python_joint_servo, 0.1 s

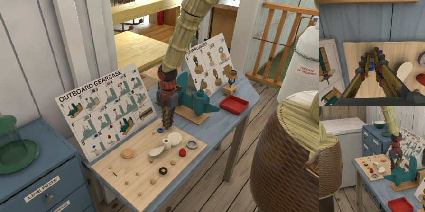R joints -15 48 38 72 0 22 -91, 601 155 38, 0 0 -100, -96 -27 0, 11. Torso joints 413. Base. Camera -74 652 764, 67 -45 -60, -56 -83 0
arm.servo_j([-0.264, 0.840, 0.662, 1.260, 0.001, 0.376, -1.582])
arm.gripper.move(0.011)
torso.move(0.413)
base.move(0.000, 0.000, 0.000)

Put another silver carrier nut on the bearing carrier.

arm.servo_j([-0.264, 0.749, 0.658, 1.320, 0.001, 0.411, -1.582])
arm.gripper.move(0.007)
